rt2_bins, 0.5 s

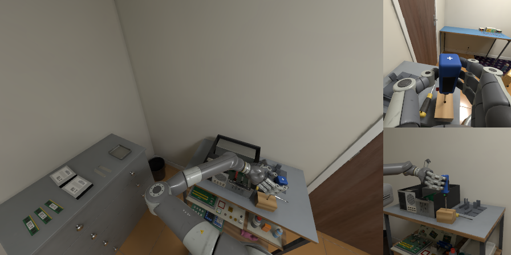R 438 -251 1052, -19 -94 -30, -98 19 2, 35, tips 0 -28 174, 30 30 179, 0 30 179, -30 30 178. Base. Camera 27 166 1701, 79 9 -61, 11 -99 0

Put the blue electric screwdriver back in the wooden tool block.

0 128 128 87 130 128 128 221 128 128 128 128 128 128 128 128 128 128 128 128 128 128 128
